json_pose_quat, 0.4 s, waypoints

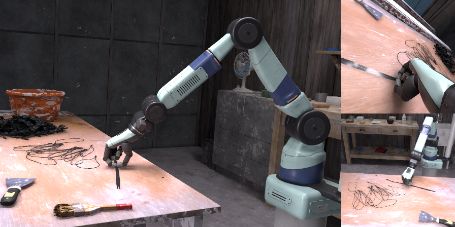R 274 580 -1, 0 -1 -100, 51 86 -1, 0, tips 17 40 107, 20 50 108, 6 44 68, -10 41 61, -21 41 55. Camera -969 1055 387, 87 -47 -14, -46 -88 7
{"arm": {"position": [0.274, 0.580, -0.001], "rotation": [0.002, 0.264, 0.964, -0.004], "gripper": 0.000, "thumb": [0.017, 0.040, 0.107], "index": [0.020, 0.050, 0.108], "middle": [0.006, 0.044, 0.068], "ring": [-0.010, 0.041, 0.061], "little": [-0.021, 0.041, 0.055]}}

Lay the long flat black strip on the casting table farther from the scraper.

{"arm": {"gripper": 0.023, "thumb": [0.016, 0.021, 0.107], "index": [0.016, 0.073, 0.107], "middle": [0.006, 0.044, 0.070], "ring": [-0.010, 0.040, 0.064], "little": [-0.022, 0.040, 0.058]}}
